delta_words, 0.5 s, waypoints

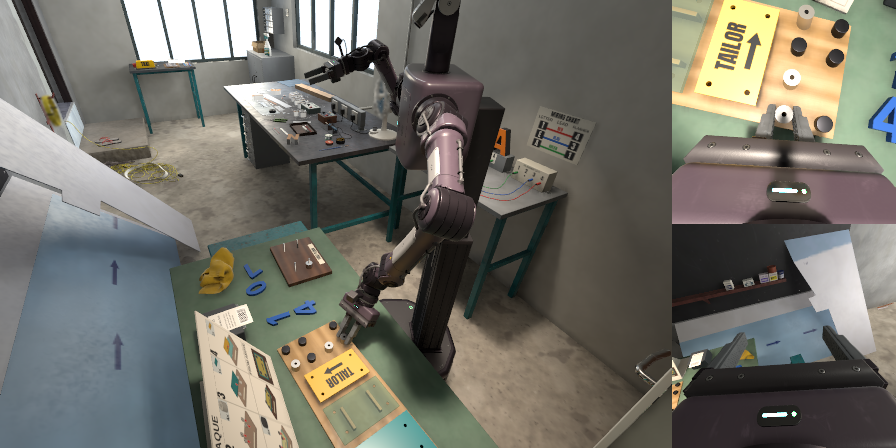R -95 290 1403, -93 29 -21, -22 2 98, 110. L 41 851 647, -43 82 -38, -67 0 75, 24. Base. Camera 878, 1 57 82, 100 -2 0

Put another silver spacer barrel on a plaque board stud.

R right 0 L left 8 up 67 away 12 cw 8 close 9 B500500500
